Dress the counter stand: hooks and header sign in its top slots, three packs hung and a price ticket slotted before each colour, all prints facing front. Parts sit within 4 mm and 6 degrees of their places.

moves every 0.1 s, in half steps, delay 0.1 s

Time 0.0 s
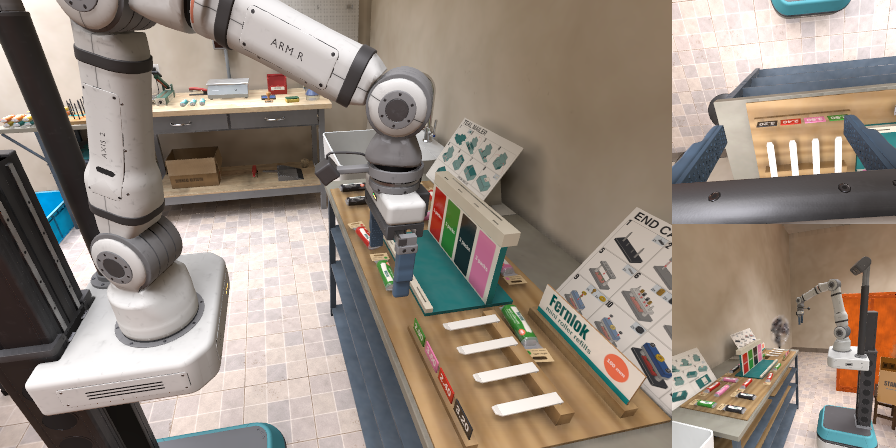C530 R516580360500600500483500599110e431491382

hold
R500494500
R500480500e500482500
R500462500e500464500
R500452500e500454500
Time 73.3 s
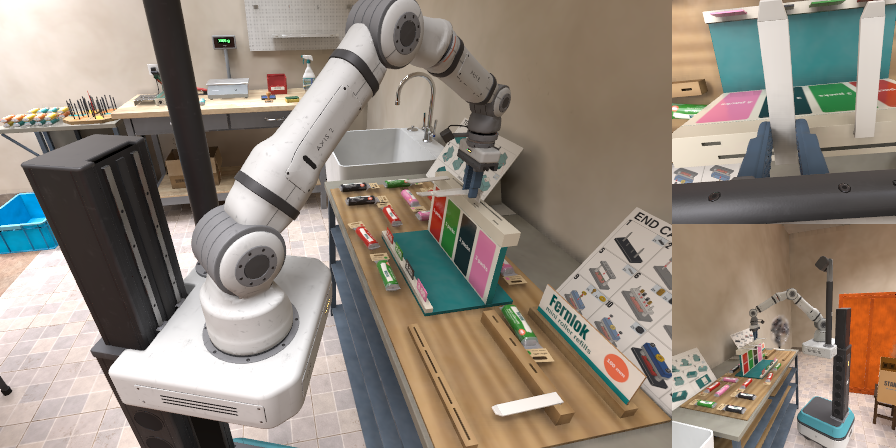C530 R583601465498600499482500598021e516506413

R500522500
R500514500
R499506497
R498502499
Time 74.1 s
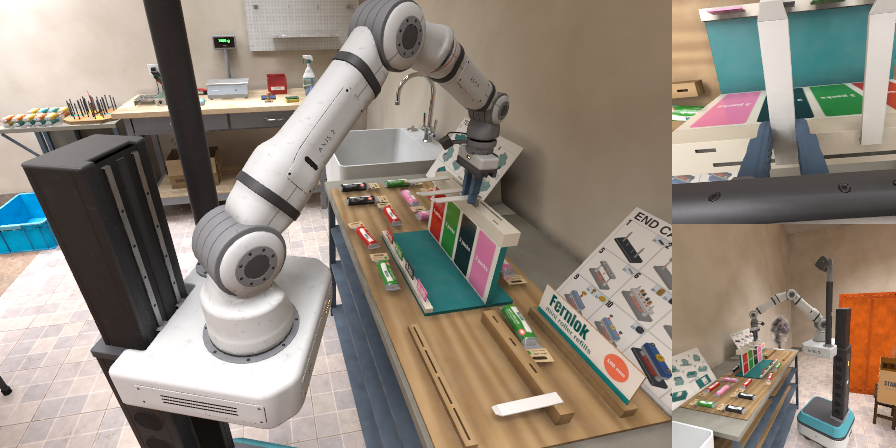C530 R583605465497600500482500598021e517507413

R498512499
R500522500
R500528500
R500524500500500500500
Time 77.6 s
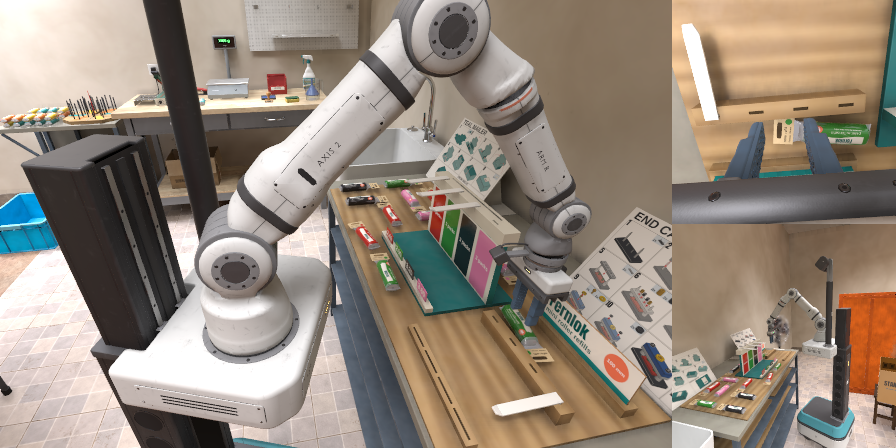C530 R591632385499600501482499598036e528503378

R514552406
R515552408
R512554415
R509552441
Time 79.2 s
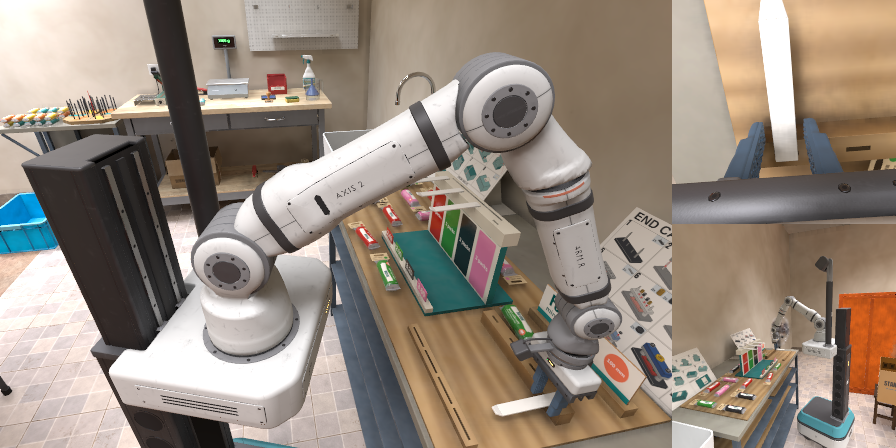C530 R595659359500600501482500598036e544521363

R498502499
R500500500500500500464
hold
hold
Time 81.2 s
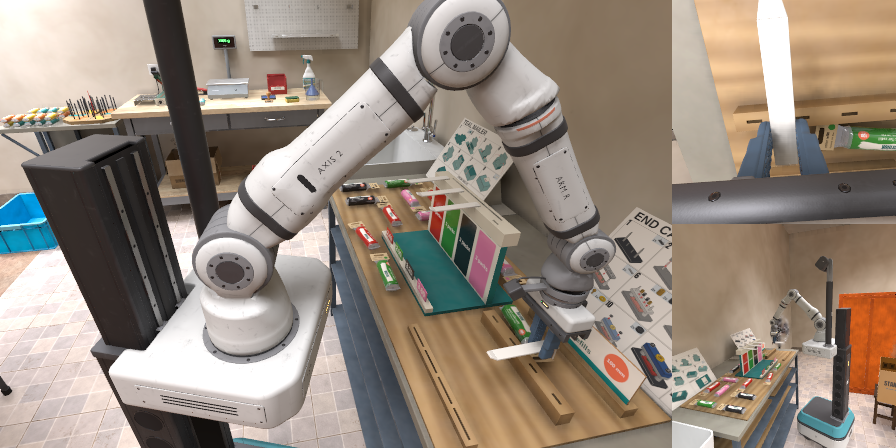C530 R591634372501600500482500598021e530504371

R476434587
R476434587
R476434587
R476432587501500503500
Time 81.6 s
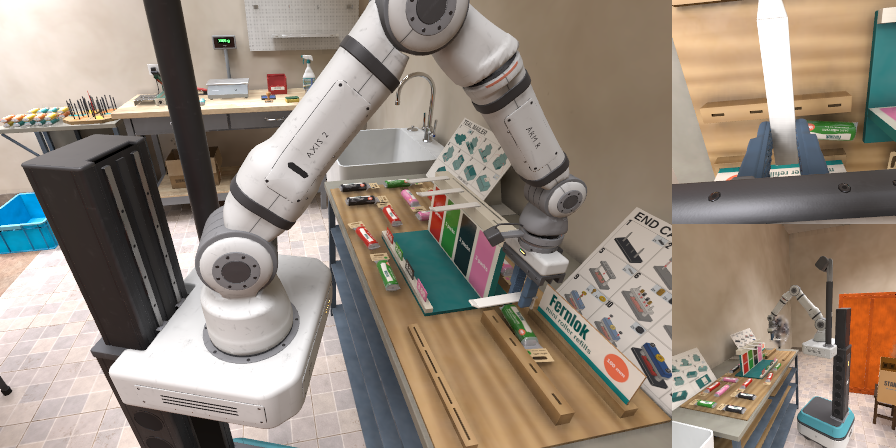C530 R586620391500600500482500598021e520497379

R479434589
R485440592
R492448595499500502500
R502456601
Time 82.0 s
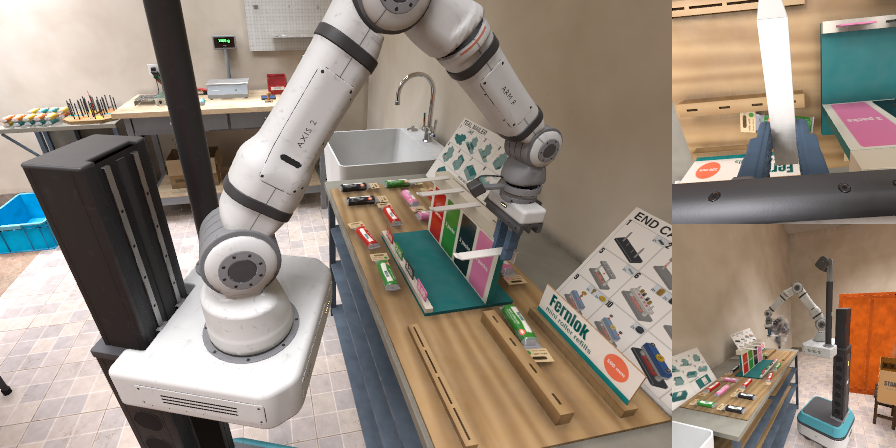C530 R582606410499600500482500598021e512492386

R512464604
R520474606
R524486599502500501500
R519508574
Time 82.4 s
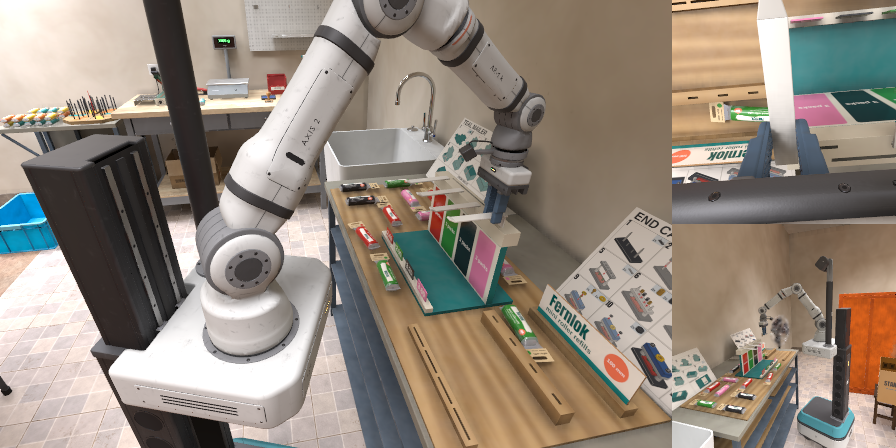C530 R584598431498600499482500598021e512495395

R513526543
R506520519500500500500
R502508505
hold
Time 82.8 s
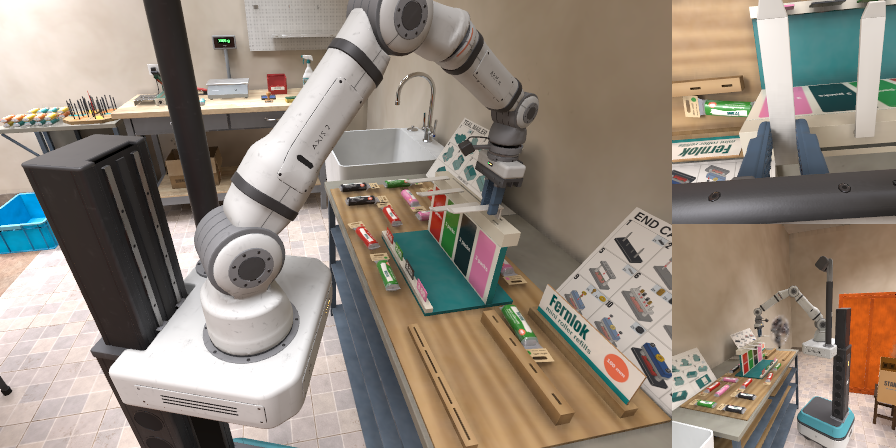C530 R587601443497600499482500598021e516500402

hold
hold
hold
R501510498
R501520498
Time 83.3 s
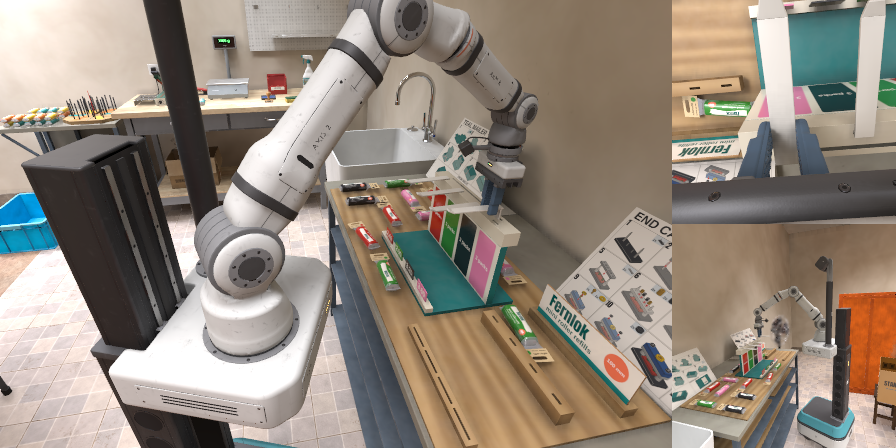C530 R587602443498600499482500598021e517500402

R501522498
R500514500
hold
hold
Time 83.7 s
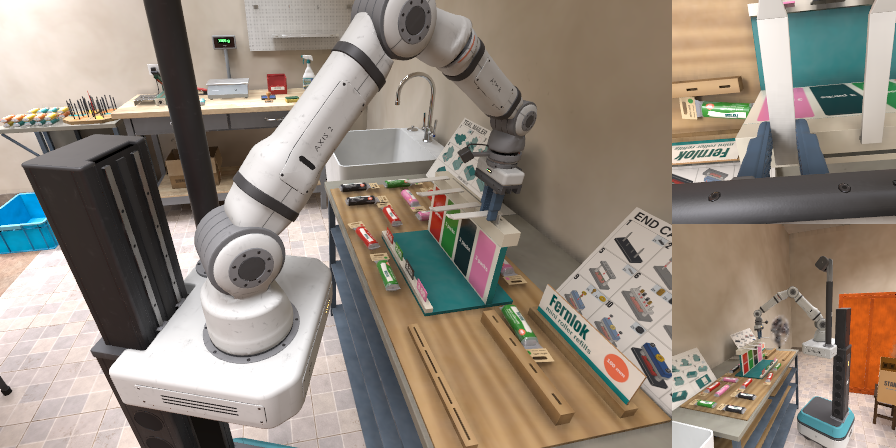C530 R588605442497600499482500598021e518502402

R500500500
hold
R500502500
R500512500
R498522499
R498526499
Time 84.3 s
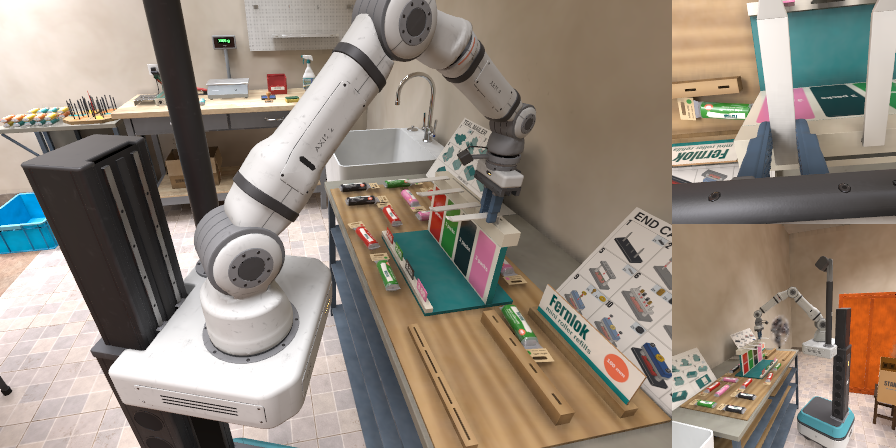C530 R588607443498600499482500598021e518502402

R498524499
R498516499
hold
hold
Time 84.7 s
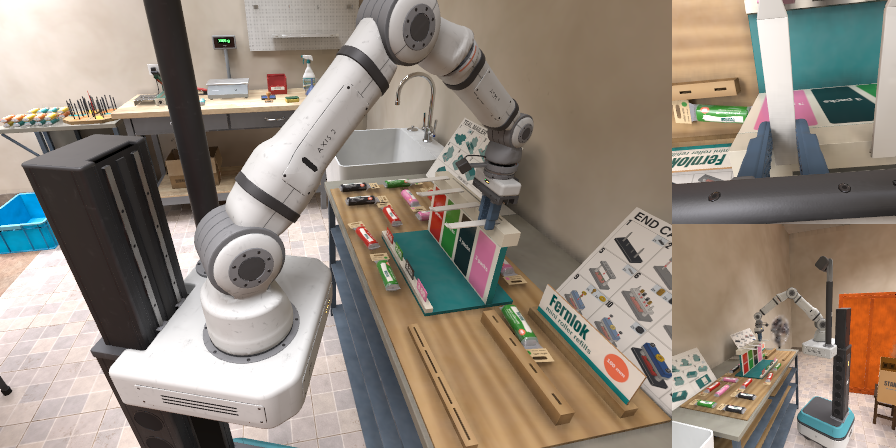C530 R588612443498600500482500598021e520503403

hold
R498498499500500500515
hold
hold
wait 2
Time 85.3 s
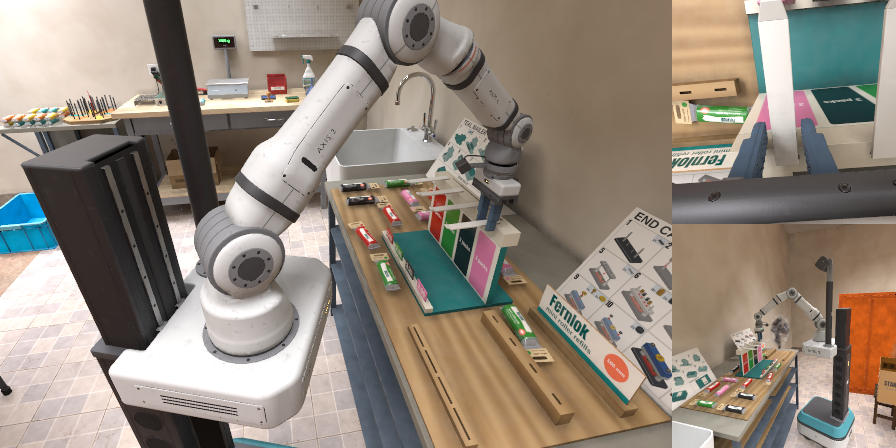C530 R587611442498600500482500598036e520503403

hold
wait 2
R500476500
R500452500500502500515
R501438503502514501500
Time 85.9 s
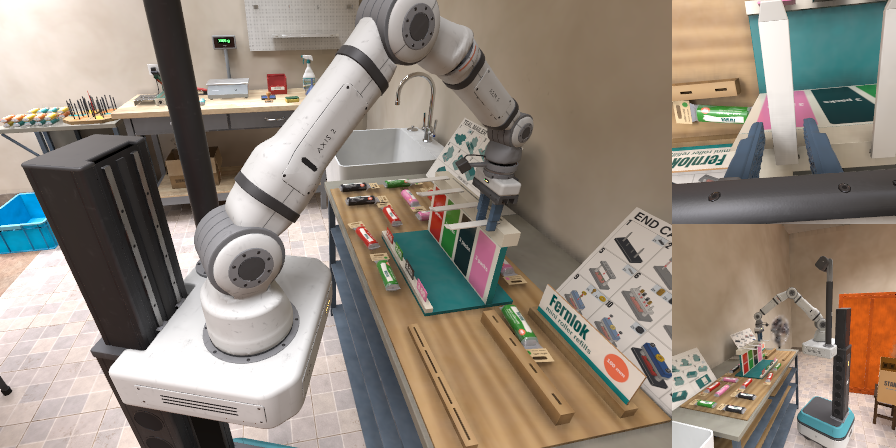C530 R587610442498600499482500598036e519503403

R504444505501526503500
R515460510501534503500
R523478517501538503500
R531488526501538503500
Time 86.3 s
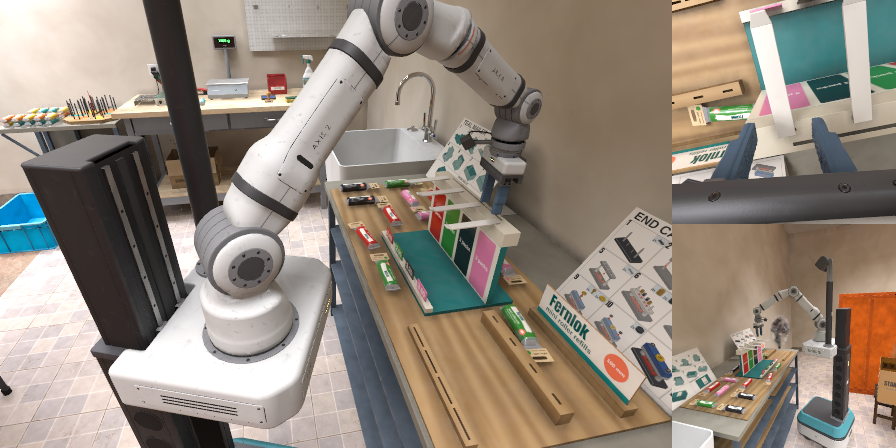C530 R589598443497600501498499600051e517500401

R541492533502538501500
R548496537502538501500
R552498539502540501500
R555500541502540501500
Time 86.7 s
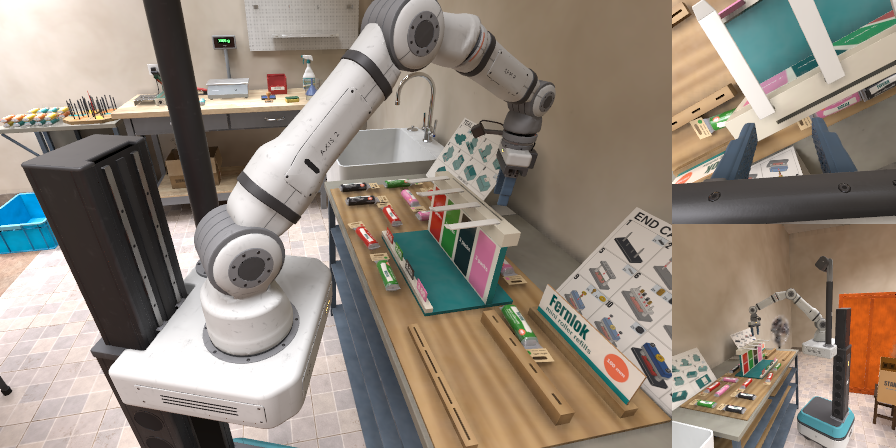C530 R597597450496600503526499597051e523507405

R555502541502538501500
R553508540502538501500
R548516537502538501500
R543526534502538501500
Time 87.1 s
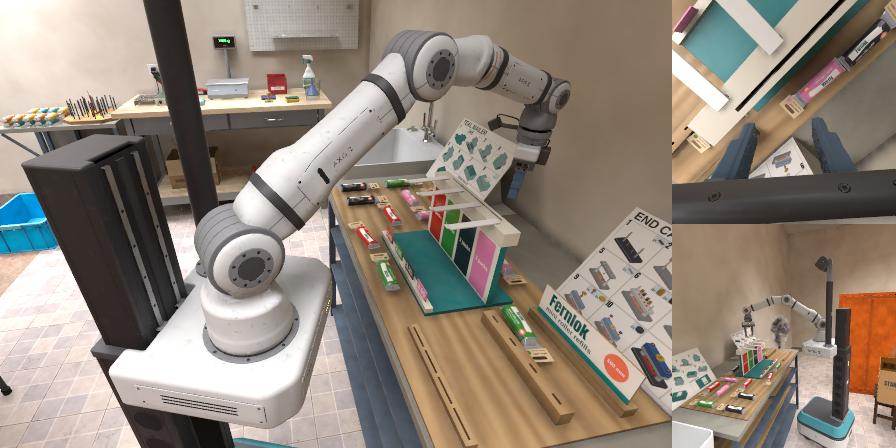C530 R608597458496600505553498585051e532519410

R538534530502538501500
R531548523502538501500
R525560518502538501500
R516574513502538501500
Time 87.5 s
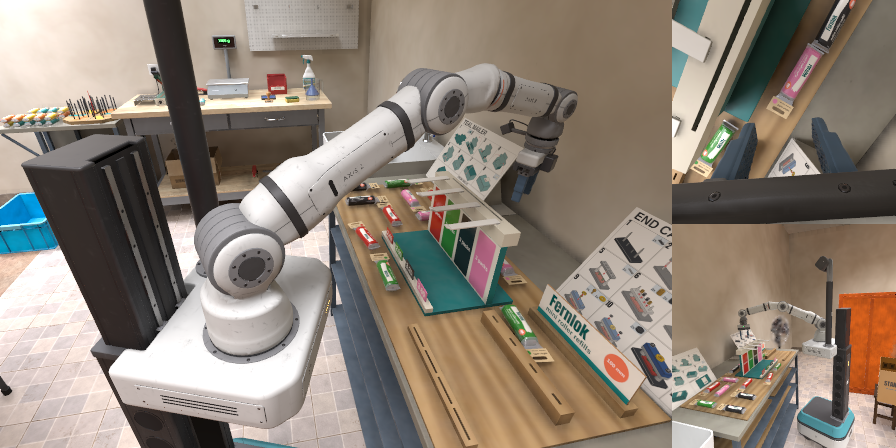C530 R617604464496600507574499567051e539534415

R510586507502538501500
R505594503502538501500
R504596502502540501500
R503598504502538501500
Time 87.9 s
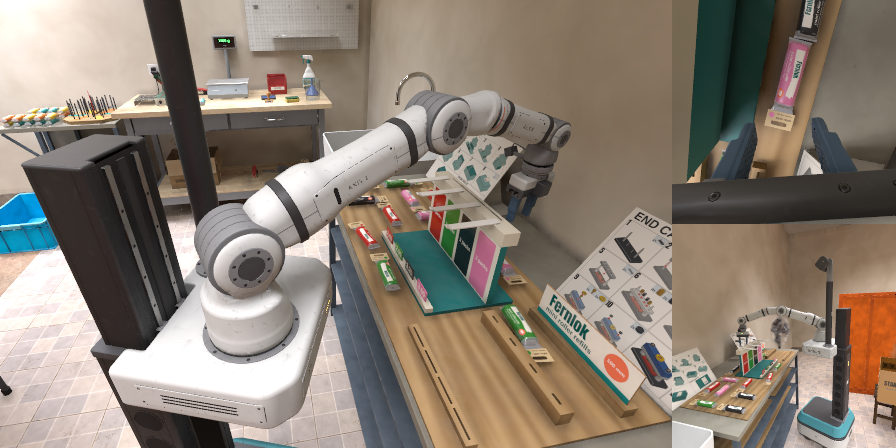C530 R619622466497600509590499544051e542542416

R503594504502536501500
R504578502502526501500
R502558501502514501500
R500532500500506500500
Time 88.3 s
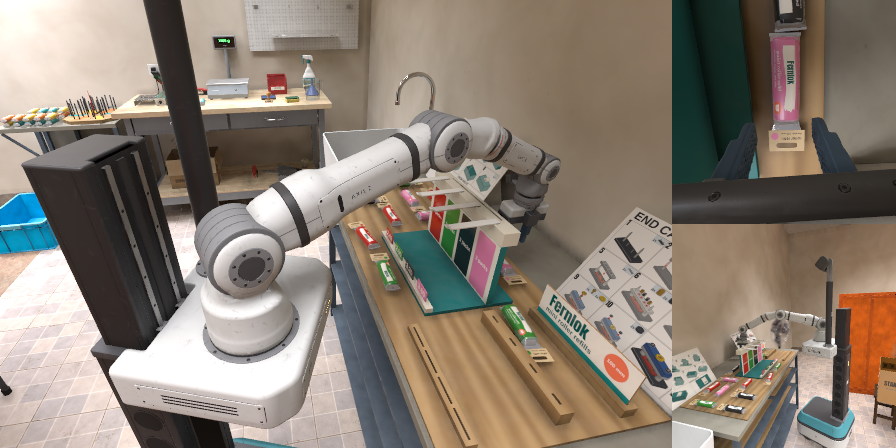C530 R620641467498599510598500520051e544552418

hold
hold
hold
hold
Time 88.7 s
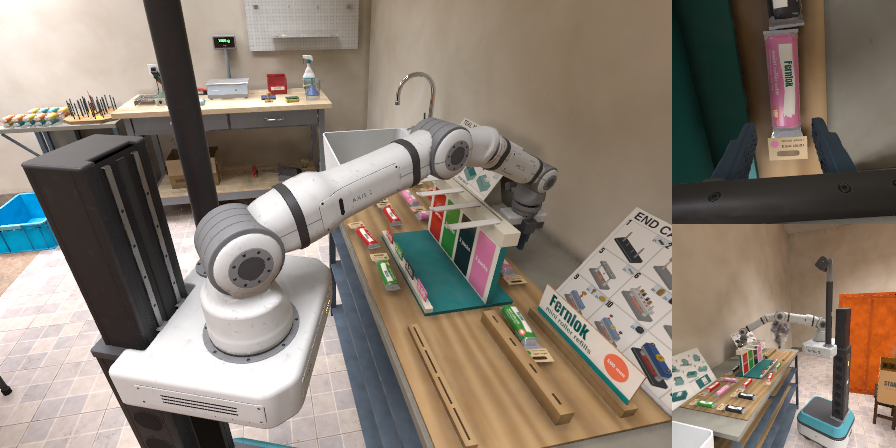C530 R620646467498599510599500517051e545554418

hold
R500522504500502500500
R500546509500504500500
R500568513
R501570512500502500496
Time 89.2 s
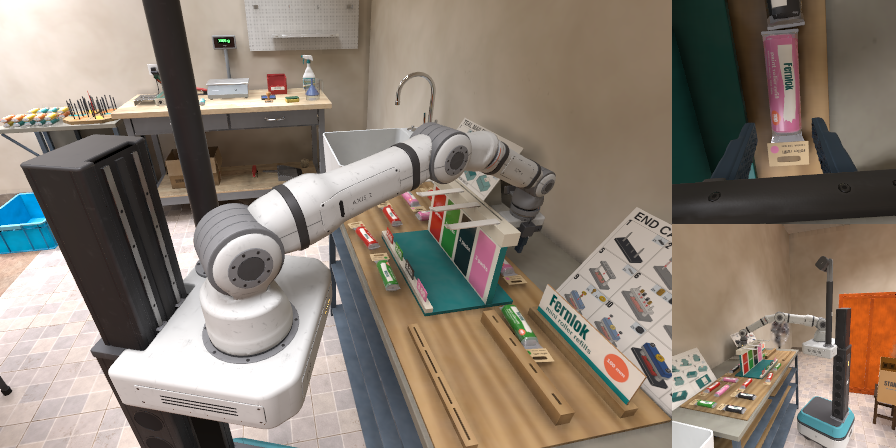C530 R620650468498599510599500516051e545558419

R500564509
R499550506
R498530504501500498496
R499512502501500498496
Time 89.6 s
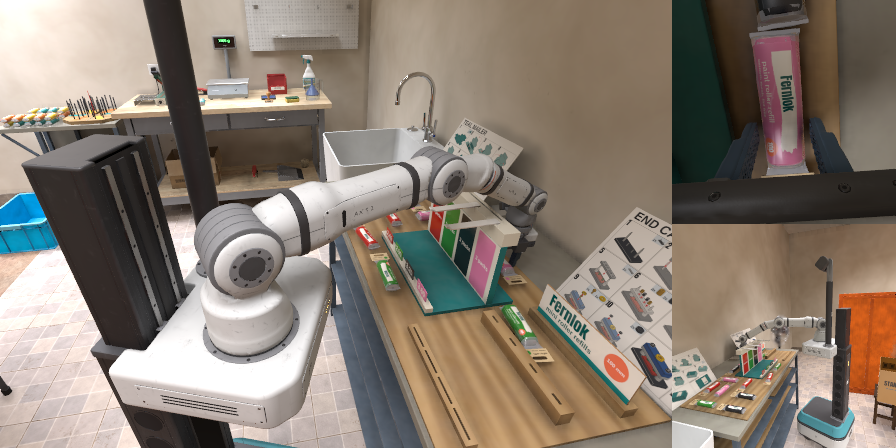C530 R620663470498599510599500515047e546570420

R502500501500500500496
R500500500500500500496
R500500500500500500496
R498498499500500500496
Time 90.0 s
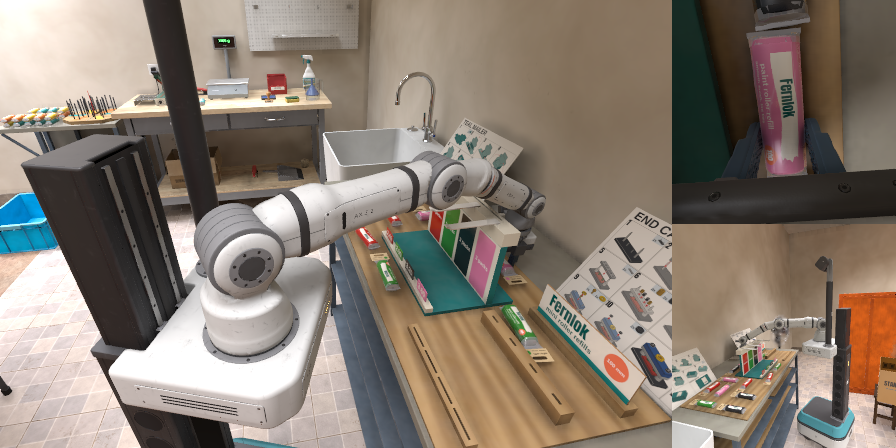C530 R620665470499599510599500515039e546571420

R500498500500500500496
hold
R500500500500500500496
hold
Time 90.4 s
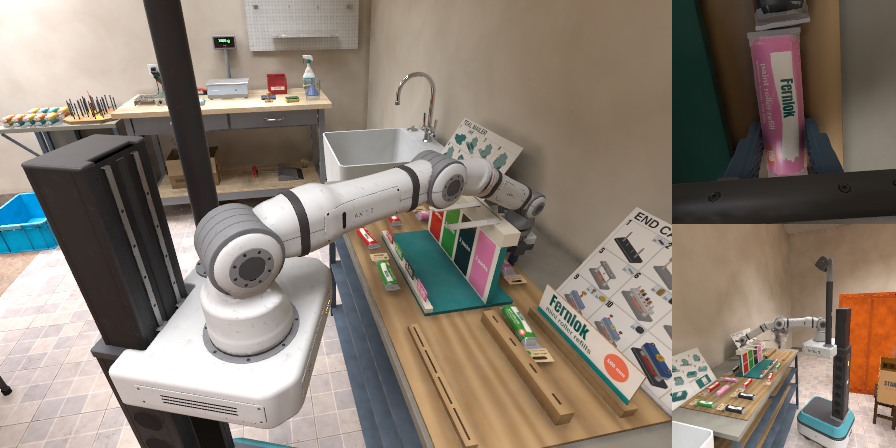C530 R620665470499599510599500515036e546571420

R500496500
R500474500
R500448500
R500422500501498498500
R502408501503494495500
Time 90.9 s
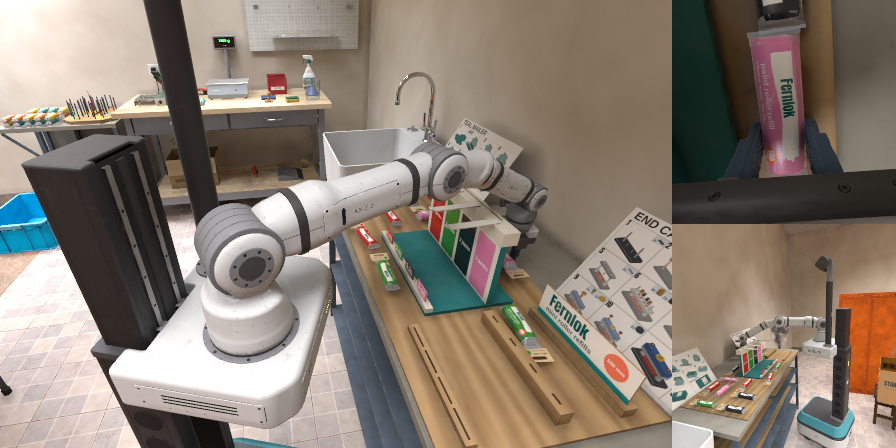C530 R620658470499599511599499515036e546567420

R508396507508486486500
R513390509509480480500
R514390512512478474500
R514392512511478472500
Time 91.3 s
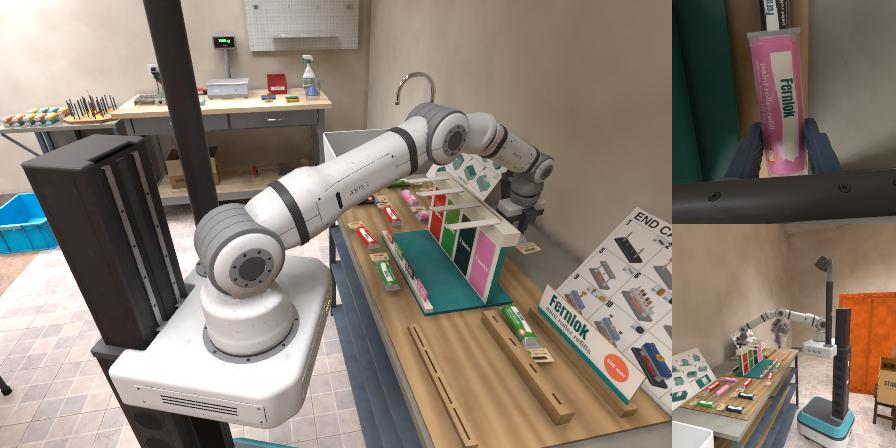C530 R622636472509598516596487525036e543547418

R512396511512478470500
R506400510510478469500
R492408507510478469500
R472418505510476469500
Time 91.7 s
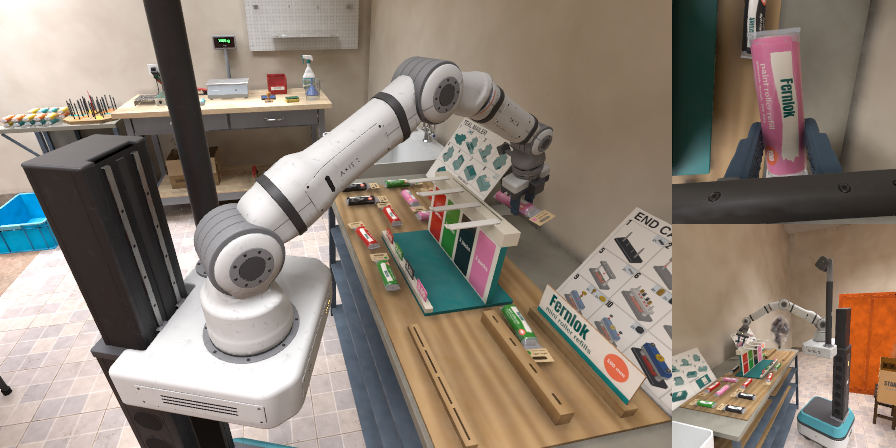C530 R624615474527593527585464539036e535528414

R447432501512478470500
R424446498509480471500
R405462492506482472500
R395474489503484470500
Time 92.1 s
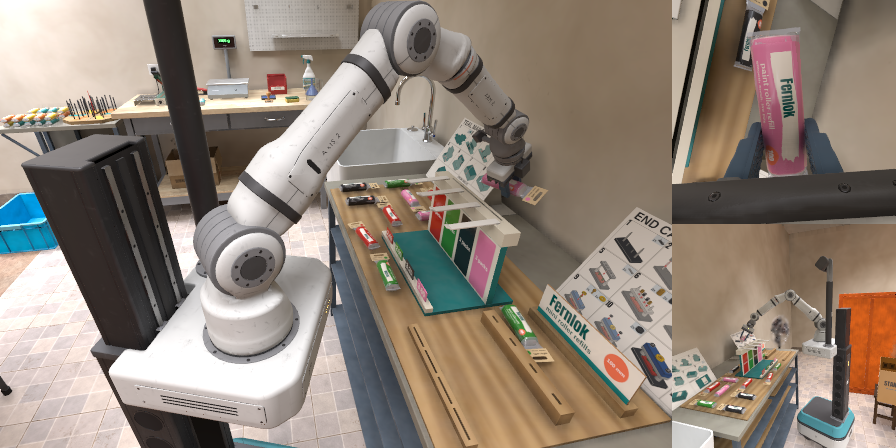C530 R612601474542582538568444547036e522508409

R392480485499486468500
R394482486496486466500
R398482486493488467500
R405482487490490467500
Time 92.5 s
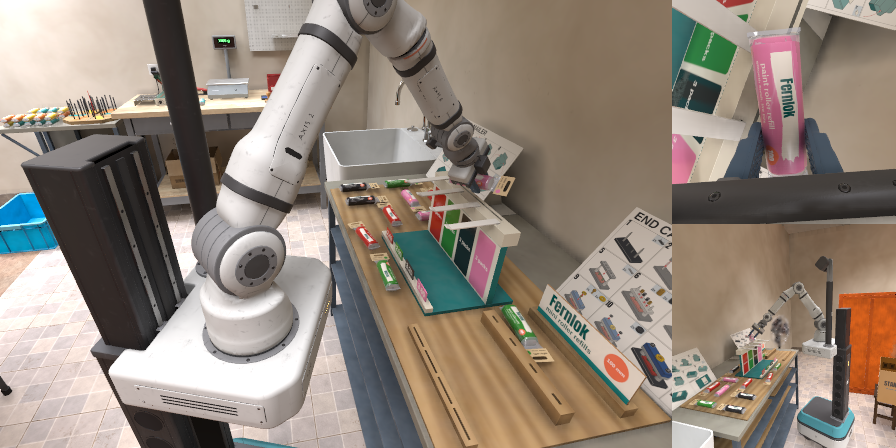C530 R589597472556571543547430554036e504493404

R410484486487492466500
R414484488484492466500
R418484488481492467500
R421486487480490466500
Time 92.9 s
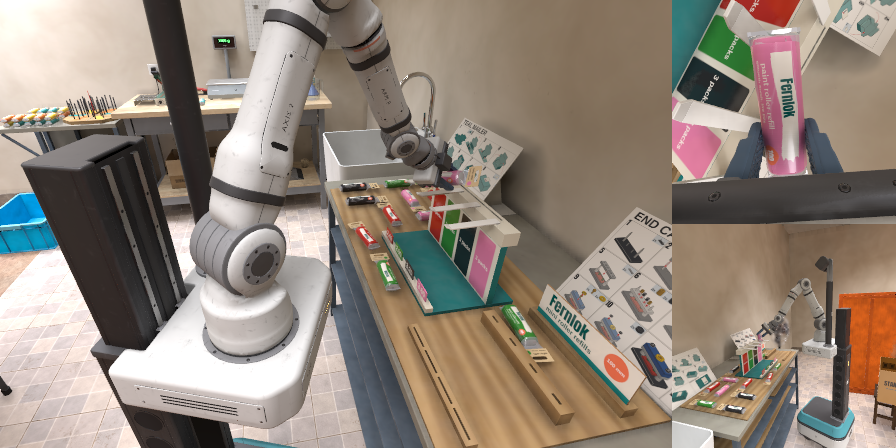C530 R570593469570559540525427564036e491487401

R430494483479492468500
R439502478478496470500
R452514472475498471500
R462526468473500470500
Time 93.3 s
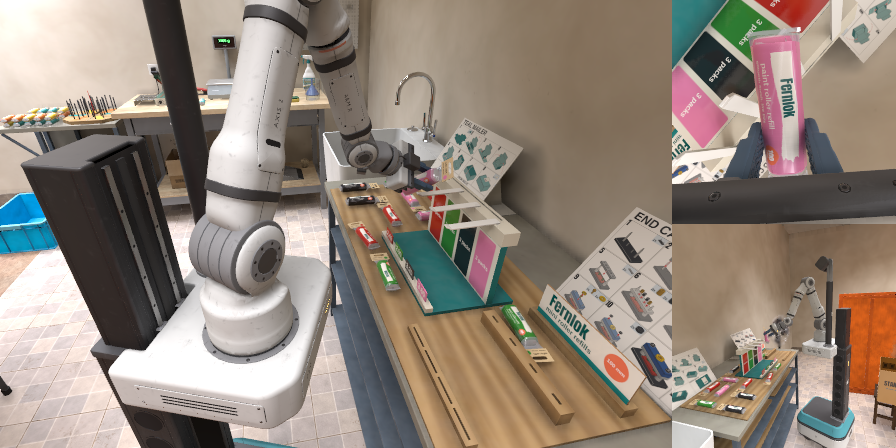C530 R556592465580548535506435576036e482485402

R475538462472502471500
R487548457470506475500
R497556451469508477500
R505562448469508477500
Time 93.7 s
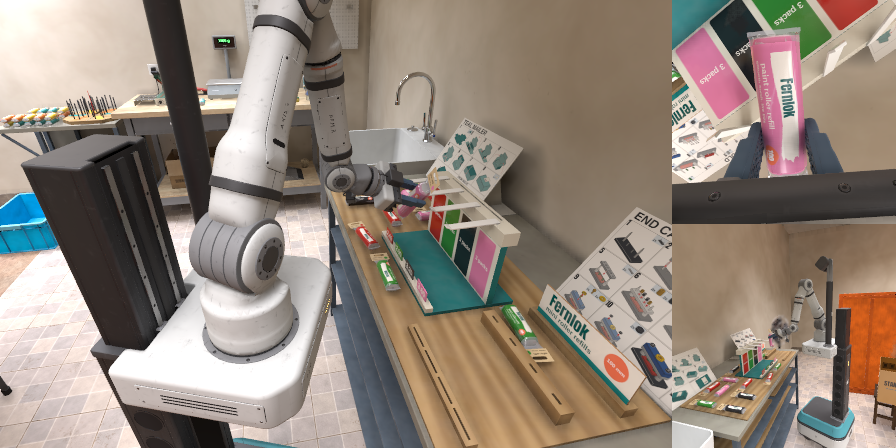C530 R551601457590538524496453588036e483489413

R508564447469508477500
R507564449469508477500
R506562451469506477500
R508560452468504476500
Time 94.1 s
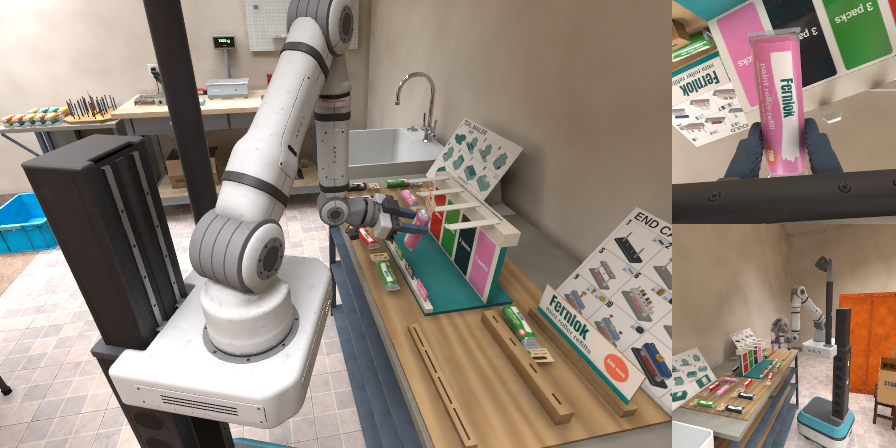C530 R552614446596526512495475597036e491503430

R513558455468500478500
R521556461472496480500
R528540477481492485500
R533524493491488491500
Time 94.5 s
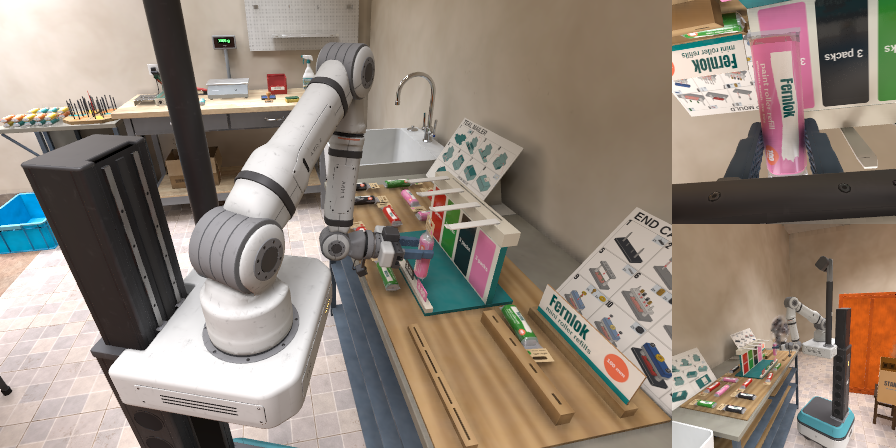C530 R555626437599513508492498600036e502524443

R524510502497490496500
hold
R500500500500498500500
hold
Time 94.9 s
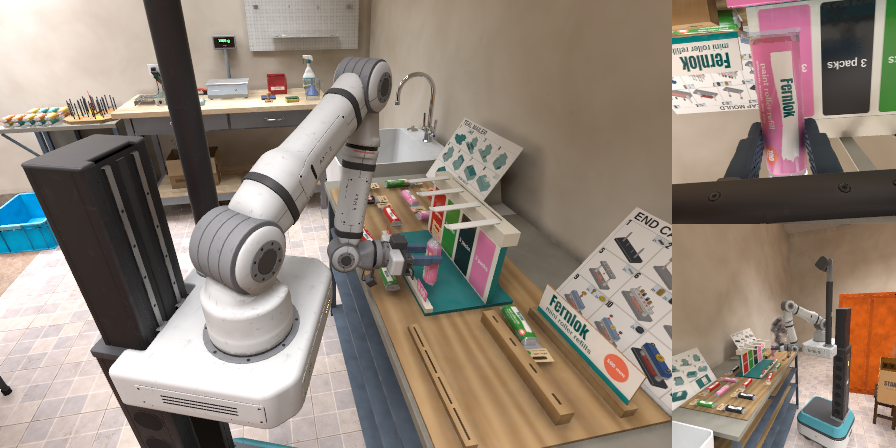C530 R560628437599510514486500599036e510530442

hold
R511498506502496501500
R518496509502492501500
R523496508
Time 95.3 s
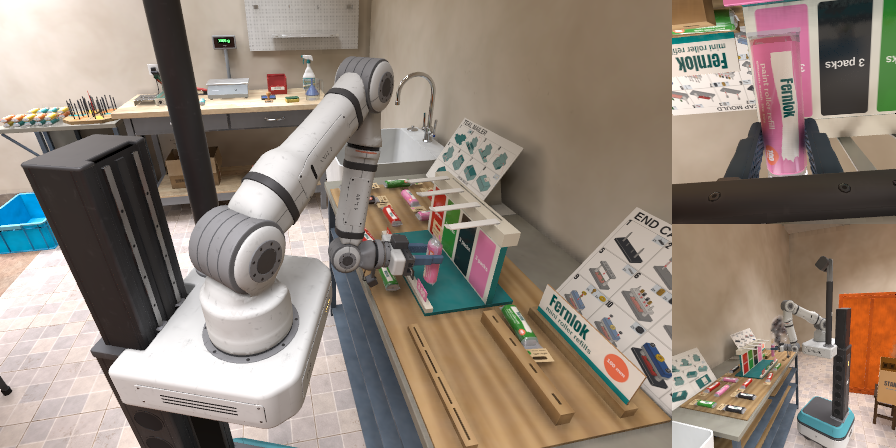C530 R561628437598511516484499599036e512530442

R524498506500496500500
R520502506
R519506503
R517506502
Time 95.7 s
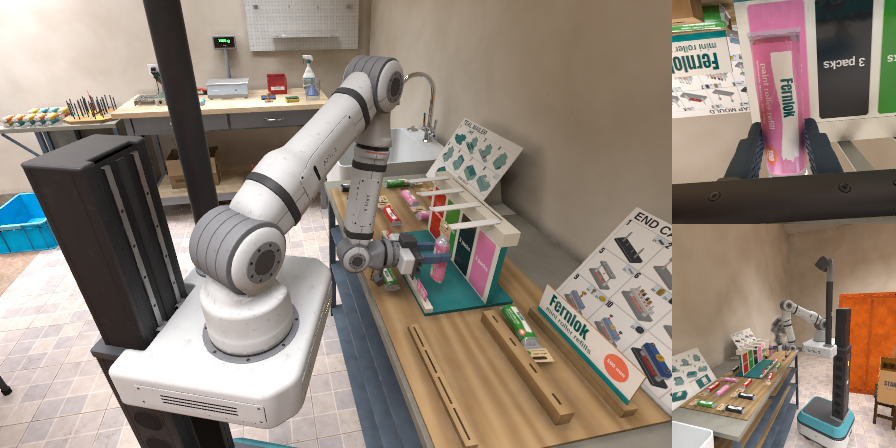C530 R565628439598511518482499598036e515529438

R519506503
R525502504
R535500507
R547498509
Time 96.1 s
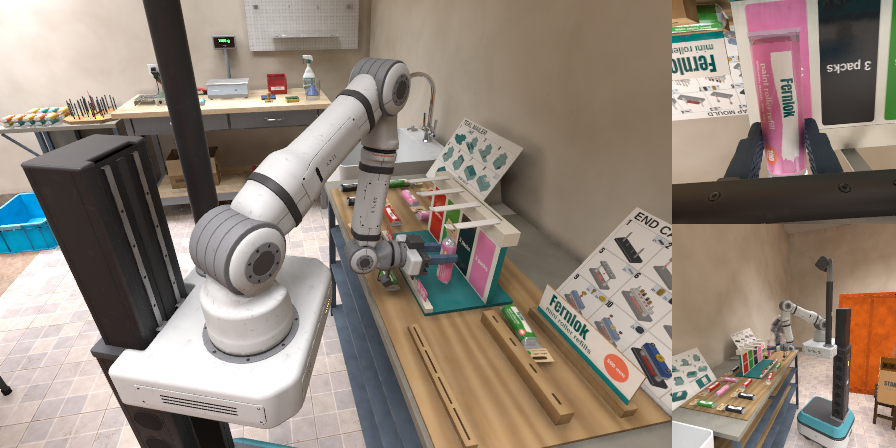C530 R570629439598511518482499598036e518530436

R555498512
R558498511
R553498511
R541498508
